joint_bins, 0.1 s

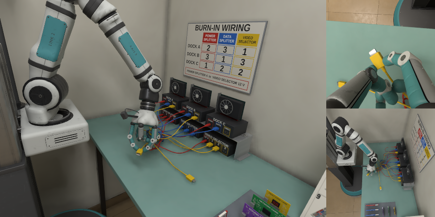R joints 24 12 134 -30 50 -42, 321 -220 897, -32 -28 -91, 69 59 -42, 39, tips 0 28 99, 16 -2 144, 16 22 108, -16 22 108, -16 -2 145. Torso joints 633. Base. Camera 16 -758 1305, 56 75 -36, 81 -58 6

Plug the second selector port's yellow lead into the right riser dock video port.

131 130 124 124 126 117 62 128 128 128 128 128 128 128 128 128 128 128 128 128 128 128 128 128 128 128
